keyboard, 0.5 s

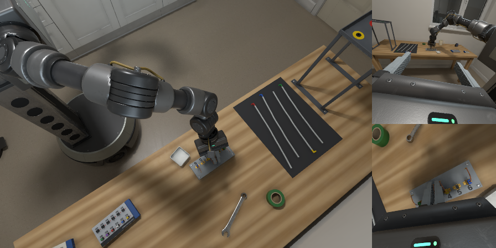R 109 811 178, 28 86 -44, -94 13 -33, 5. L -254 518 933, 41 7 -91, -91 10 -40, 110. Camera 1567, -1 93 38, 100 1 0

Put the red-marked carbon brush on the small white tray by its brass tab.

R> a1 r10 w3
